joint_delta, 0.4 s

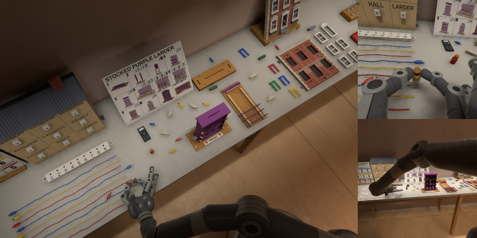R joints -19 81 40 63 78 -78 50, 820 366 86, 85 -24 -47, -25 -97 5, 12, tips 0 -19 176, 30 106 170, 0 16 178, -30 107 171. Torso joints 841. Base. Camera 545 342 1300, 28 -26 -92, -68 -74 0

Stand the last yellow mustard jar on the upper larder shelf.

R543451487610490488557488t500504499i500500500m500495498r500506495 B500500500
